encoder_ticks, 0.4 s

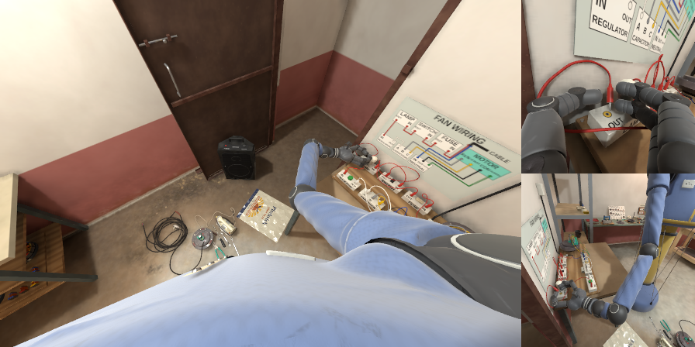R joints 33 -5 35 52 75 24 89, 716 -703 854, -18 -98 -1, -98 17 13, 19, tips 0 -20 159, 15 21 161, -15 21 161. Torso joints 872. Base. Camera 127 -11 1674, 53 -4 -85, -8 -100 0
2418,1991,2445,2638,2904,2321,3055,19,0,-20,159,15,21,161,-15,21,161,872,0,0,2048

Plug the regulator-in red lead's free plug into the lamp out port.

2400,1968,2404,2692,2925,2293,3033,20,0,-20,159,15,21,160,-15,21,160,873,0,0,2048
